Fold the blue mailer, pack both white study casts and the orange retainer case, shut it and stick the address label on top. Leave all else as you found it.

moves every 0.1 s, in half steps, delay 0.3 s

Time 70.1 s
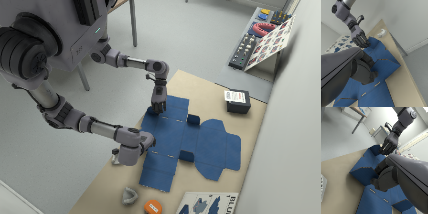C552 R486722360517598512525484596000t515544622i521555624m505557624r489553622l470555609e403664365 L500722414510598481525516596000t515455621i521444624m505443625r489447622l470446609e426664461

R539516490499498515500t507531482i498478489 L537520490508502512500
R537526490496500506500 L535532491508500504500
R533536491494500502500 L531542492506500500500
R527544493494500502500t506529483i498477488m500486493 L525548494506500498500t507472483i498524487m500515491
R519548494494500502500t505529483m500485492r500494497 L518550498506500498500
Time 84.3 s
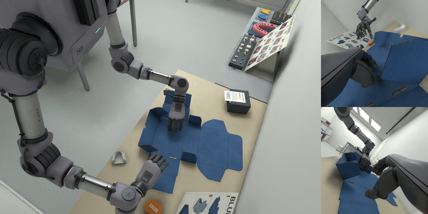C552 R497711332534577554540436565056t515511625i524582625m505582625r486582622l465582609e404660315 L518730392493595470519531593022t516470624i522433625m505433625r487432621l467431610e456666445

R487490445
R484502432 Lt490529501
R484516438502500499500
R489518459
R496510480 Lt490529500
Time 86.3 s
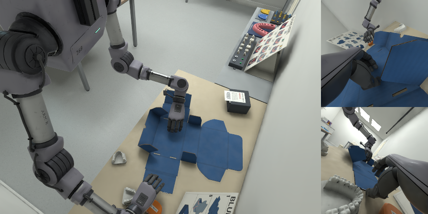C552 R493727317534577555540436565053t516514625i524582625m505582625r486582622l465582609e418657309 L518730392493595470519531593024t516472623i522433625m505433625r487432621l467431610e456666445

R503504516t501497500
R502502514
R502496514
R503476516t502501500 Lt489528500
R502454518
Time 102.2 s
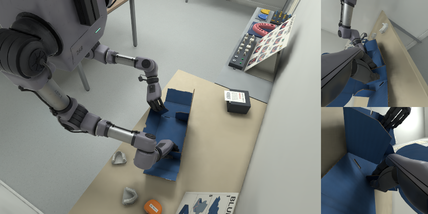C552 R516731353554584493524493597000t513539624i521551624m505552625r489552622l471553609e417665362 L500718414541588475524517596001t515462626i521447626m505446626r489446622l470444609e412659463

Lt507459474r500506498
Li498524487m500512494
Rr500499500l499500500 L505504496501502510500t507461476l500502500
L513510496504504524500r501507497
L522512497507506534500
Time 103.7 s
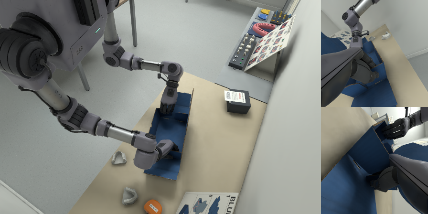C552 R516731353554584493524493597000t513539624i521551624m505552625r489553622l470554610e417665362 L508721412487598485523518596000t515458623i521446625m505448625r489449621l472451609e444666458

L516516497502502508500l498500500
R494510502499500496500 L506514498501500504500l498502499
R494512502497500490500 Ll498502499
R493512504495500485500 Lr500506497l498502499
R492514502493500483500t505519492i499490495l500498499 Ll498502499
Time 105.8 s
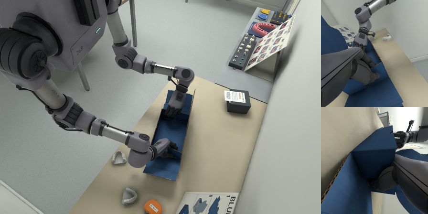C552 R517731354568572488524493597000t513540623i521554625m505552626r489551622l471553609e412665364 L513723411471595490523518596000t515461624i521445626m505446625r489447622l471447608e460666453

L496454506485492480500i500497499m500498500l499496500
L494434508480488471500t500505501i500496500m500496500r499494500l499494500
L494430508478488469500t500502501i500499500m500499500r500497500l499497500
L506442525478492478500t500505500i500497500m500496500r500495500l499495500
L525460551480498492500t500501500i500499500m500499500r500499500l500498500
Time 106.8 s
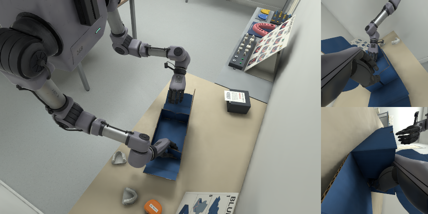C552 R517731355568572488524493597000t513540623i521554625m505552626r489551622l471553609e412665364 L519706421492594466521534592014t515468624i522438625m505439625r488438622l469438609e453663478

L536508598487502504500t500506500i501494500m500494500r499494500l499494500
L529526596489502504500t500510500i501491500m500491500r499491500l498491500
L523542589489500504500t500510500i501490500m500490500r499490500l498490500
L515562565489500504500
L505578528489500504500
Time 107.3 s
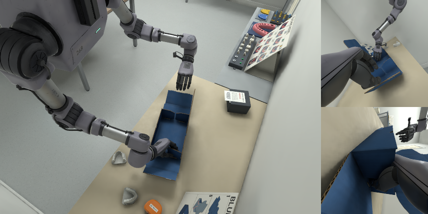C552 R517731355568572488524493597000t513540623i521554625m505552626r489551622l471553609e412665364 L530704443489588455521547586026t515474624i522433625m505433625r487432622l467432609e467652497

L496568501490500503500r500499500
L494540494
L497516499500500500500
hold
hold
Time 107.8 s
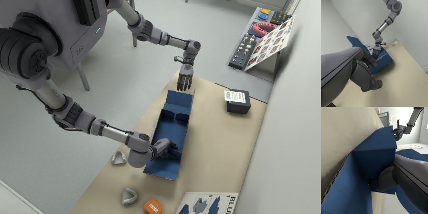C552 R517731354568572488525493597000t513540623i521554625m505552626r489551622l471553609e412665364 L533719453487583445519556580042t515482624i523424625m505424625r487424622l466423609e479651492

hold
hold
L496502501
L494502502
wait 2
L499500503
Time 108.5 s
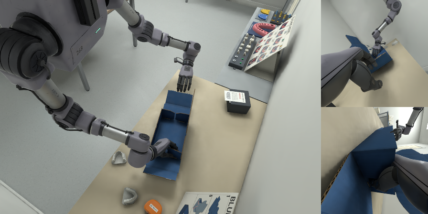C552 R517731355568572488524493597000t513540623i521554625m505552626r489551622l471553609e412665364 L533720453487583446520556580043t515482624i523424625m505424625r487424622l466423609e480651490

hold
L495502491498500501500t500501500i500499500m500499500r500499500
L490504461496502501500
L482500432494502502500t500503500i500498500m500497500r500498500l500498500
L479480421i500498500r500498500l499497500
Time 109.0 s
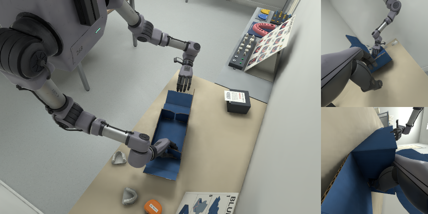C552 R517731355568572488525493597000t513540623i521554625m505552626r489551622l471553609e412665364 L532720453487583446520556580043t515482624i523424625m505424625r487424622l466423609e480651490

L477460423i500498500r500498500
L479450427t500503500i500496500m500495500r500496500l499497500
L479456429i500498500r500498500
L481468428t500505500i500495500m500493500r500495500l499496500
L483480434t500502500i500498500m500499500r500499500l500499500
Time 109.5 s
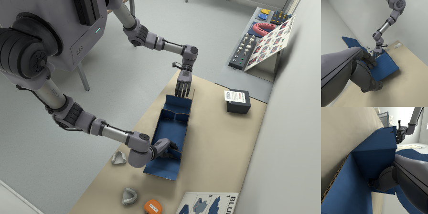C552 R517731355568572488524493597000t513540623i521554625m505552626r489551622l471553609e412665364 L528715436486581444520558579048t515485624i523422625m505421625r486421622l465421609e472656487

L482490437t500504500i501494500m500497500r500496500l500498501
L482500438t500502500i500496500m500500501r500499500l500498500
L482508438t500505500i501492500m500496500r500495500l499495500
L484516442502500499500t500501500i500496500m500499500r500499500l500498500
L488522456510500497500t500504500i500496500m500495500r500496500l500499501
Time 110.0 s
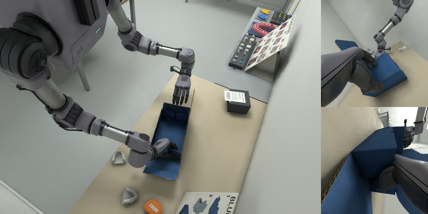C552 R517731355568572488524493597000t513540623i521554625m505552626r489551622l471553609e412665364 L524708419486581444520558579058t515490624i524417625m505416625r486417622l464417609e465660482

L491530465520500496500t500502500i500501500m500497500r500498500l500499500
L493536477529500493500t500505500i500497500m500494500r500495500l499496499
L495538485533500491500t500502500i500499500m500498500r500498500l499497499
L498536488535500491500t500502500i500498500m500497501r500498500
L501532491531500492500t500498500i500502500m500503501r500502500l500502501
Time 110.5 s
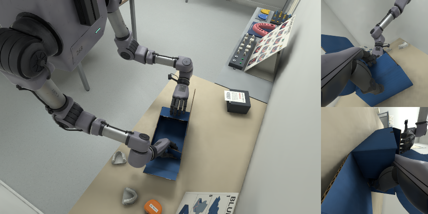C552 R517731355568572488525493597000t513540623i521554625m505552626r489551622l471553609e412665364 L521713407487586451521551583067t515494624i524412625m505411625r486412622l464413610e461664469

L503528495525500494500t501494500i500503500m500502500r500505500l501505501
L502522499520500496500t501491500i500505500m500503500l501505501
L502518499513500496500t500492500i500505500m500502500r500504500l501503500
L502516499510500497500t500493500i500505500m500503500r500504500l500501499
L502516499508500498500t500495500i500506500m500504500r500505500l500501498
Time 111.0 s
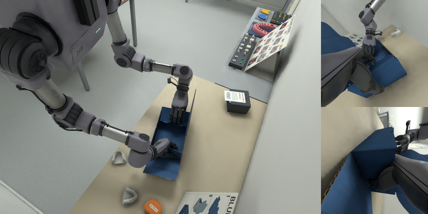C552 R517731354568572488525493597000t513540623i521554625m505552626r489551622l471553609e412665364 L522722405493596474524527593067t515493624i524411625m505410625r486413622l464415610e458666456

L503514501508500498500t500495500m500504500r500505500l500501498
L501514502508500498500t500496500i500506500m500504500r500501500l500502498
L501514502508498498500t500496500i500506500m500504500r500501500l500501499
L501512502508498499500t500496499i499506500m500504499r500501500l500502500
L501512502508500499500t500496499i500506500m500504499l501503500
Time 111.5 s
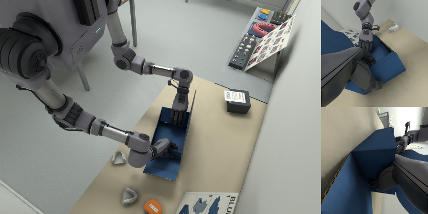C552 R517731354568572488524493597000t513540623i521554625m505552626r489551622l471553609e412665364 L523725405495598481524520595052t515483624i524416625m505415625r486418622l465421610e458666451

L501510502506500498500t500496500i500506500m500504500l501503500
L501510502506500498500t500498500r500501500
L499508503t500498500i500505500m500503500l501502500
L501508502504500499500t500497500i500505500m500503500l501503500
L501508502504500499500m500503500r500501500
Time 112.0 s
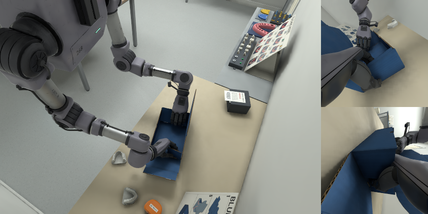C552 R517731354568572488524493597000t513540623i521554625m505552626r489551622l471553609e412665364 L524728405496599486524514596041t515477624i523422625m505420625r486419622l466424609e458666449

L501508502504500499500t500496499i500505499m500503500l501503500
L501508504t500494499i499506499m500503500r500502500
L502508506t500493499i499507500m500503500l500502500
L502508506t500493499i499507500m500503500
L504508505t500492498i499508499m500504499r500502500l500502500
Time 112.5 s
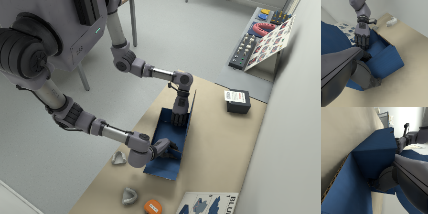C552 R517731354568572488524493597000t513540623i521554625m505552626r489551622l471553609e412665364 L524730405497599489524511596035t516475624i523425625m505424625r486421622l467428609e458666447

L504508505t500491498i499510498m500505499l500502500
L504506505t500491498i499510498m500505499r500502499
L504504505t500491498i499510498m500505499r500503499l500502500
L504504505t500490497i499511498m500505499
L504504505t500489497i499511498m500506499
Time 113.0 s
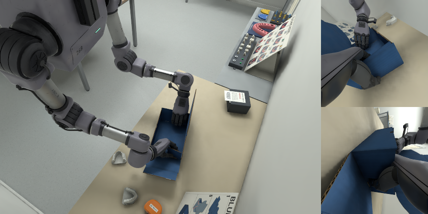C552 R517731354568572488524493597000t513540623i521554625m505552626r489551622l471553609e412665364 L525731406497599489524511596028t516470623i523427625m505426625r487423622l467430609e459665448

L504502507t500489497i499512498r500502500l500502500
L506502506t500488497m500506499
L504502505502500499500t501488496i499513497m500507498r500502500l500502500
L503502503510500497500t501487496i499514496m500507498r500502500l500503500
L503502501515500495500t501487496i499515496m500508498l500503500
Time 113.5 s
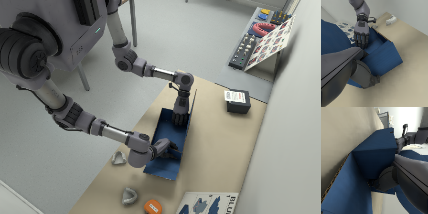C552 R517731354568572488524493597000t513540623i521554625m505552626r489551622l471553609e412665364 L525731406497599490525511596022t516467622i523429625m505429625r487426621l467431609e460665448

L502500499517498494500t501486496r500502500l500503499
L500500500517498494500t501485495i499514496m500507498r500502500l500503499
L499502498518500496500t501484494i499514496m500507498r500502500l499503500
L499502498516500497500t502482493i499515496m500507498r500502500l499501500
Lt502481493m500507498r500502500l499501500
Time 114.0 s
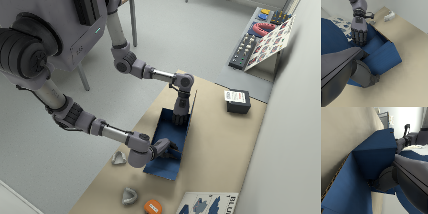C552 R517731354568572488524493597000t513540623i521554625m505552626r489551622l471553609e412665364 L526731407500600499524501597017t515464622i522433625m505432624r487429621l468434609e459665445

L500500500504500499500t503480492i499515496m500507498r500503500l500501500
L500500500502500499500t503478491i499515495m500507498
Lt503477491i499517495m500508498r500503500
Lt503476489i499517494m500508497r500503500l500501500
Lt503475489i499518494m500509497l500501500
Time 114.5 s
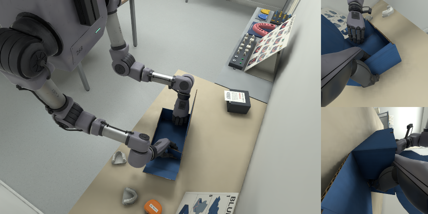C552 R517731355568572488525493597000t513540623i521554625m505552626r489551622l471553609e412665364 L526731407502600508525492597013t515463622i522435625m505434624r487433621l468436609e458665440

Lt504474488i499519494m500510497r500503499l500501500
L500502500496500501500t504473487i499519493r500504499l500501500
L501500502482500504500t504471486i499519493m500510496l500501500
L499500504469500508500t505470485i498520492m500510496l500501500
L500500506461500510500
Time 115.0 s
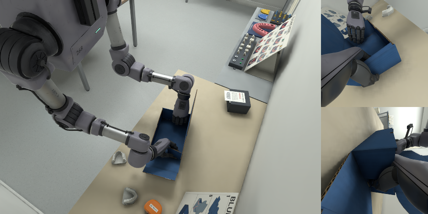C552 R517731355568572488525493597000t513540623i521554625m505552626r489551622l471553609e412665364 L526731407502600508525491597011t515462622i522437625m505436625r488435621l469437609e458665439

L499498504459500511500t505469485i498521492m500511496r500503499l500502500
L499498503459498509500
L499498503467498509500t506468483i498520491m500510495r500504499l500504499
L498500501490498503500t506465481m500508496l500504499
L497502499508496498500t506463479r500502500l500504499
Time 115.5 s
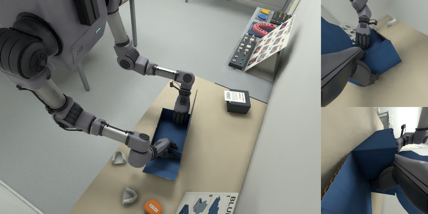C552 R517731355568572488525493597000t513540623i521554625m505552626r489551622l471553609e412665364 L526731407495598481525520595007t514461622i522439625m505438625r488437621l468436610e462665451

L497502497517494494500l500502500
L498502494522496495500
L498502492523496495500t506466481r500503500l499502500
L497502490525498494500
L495502491525498494500
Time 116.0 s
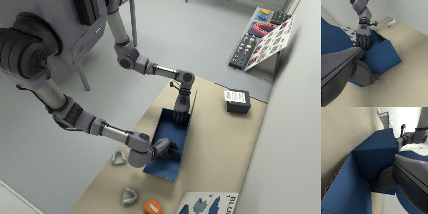C552 R517731355568572488525493597000t513540623i521554625m505552626r489551622l471553609e412665364 L526731408496599484525516595004t514460622i521442624m505441623r488439621l469437609e462665452

L496502493523500495500t507467481r500504499
L496502493516500497500
hold
hold
L495502497502500499500
